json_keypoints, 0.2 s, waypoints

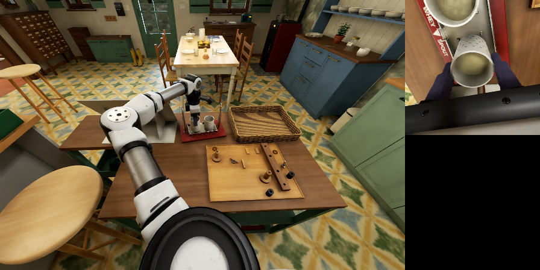R 842 16 102, 1 0 -100, -99 -13 -1, 57. Base. Camera 250 -3 608, 68 -3 -73, -4 -100 0
{"arm": {"points": [841.4, 15.8, 222.4, 880.2, 20.4, 102.6, 803.8, 10.7, 102.2]}, "base": [0.0, 0.0, 0.000]}

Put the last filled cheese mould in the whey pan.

{"arm": {"points": [840.8, 15.8, 217.4, 874.7, 19.8, 97.6, 808.2, 11.3, 97.3]}, "base": [-0.1, 0.0, 0.000]}
